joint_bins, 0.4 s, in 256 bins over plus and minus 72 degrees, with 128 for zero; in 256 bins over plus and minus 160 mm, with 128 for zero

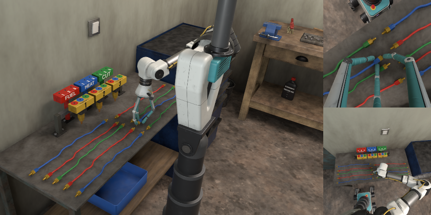R joints 54 70 -91 128 60 -65 36, 386 -261 15, 1 13 -99, 89 45 7, 27, tips 0 -15 200, 24 14 200, -14 8 200. Torso joints 444. Base. Camera -289 876 929, 38 -76 -53, -87 -49 8

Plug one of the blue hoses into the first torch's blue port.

127 133 130 126 136 139 118 32 128 128 128 128 128 128 128 128 128 128 128 128 128
